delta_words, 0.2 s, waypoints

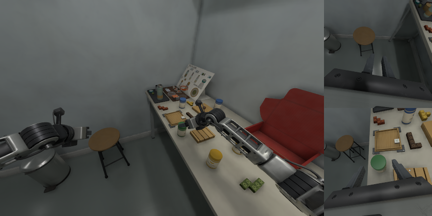R 146 430 475, -35 71 61, 87 0 49, 78. L -360 384 352, -10 71 70, 99 0 13, 22. Base. Camera 1359, 0 56 83, 100 0 0

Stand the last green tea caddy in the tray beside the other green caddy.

R left 2 down 3 away 3 tipaway 0 L right 1 away 1 cw 1 B500500500
